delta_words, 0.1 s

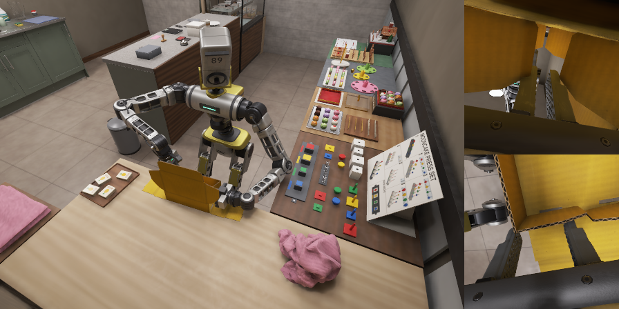R -285 879 780, 20 98 -3, -29 3 -96, 49. L -123 871 667, -91 15 38, -39 -1 -92, 13. Base. Camera 1780, 0 69 72, 100 0 0

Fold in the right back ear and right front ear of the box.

R right 24 near 4 tipright 1 close 4 L down 13 away 2 cw 1 tipright 2 close 1 B500500500
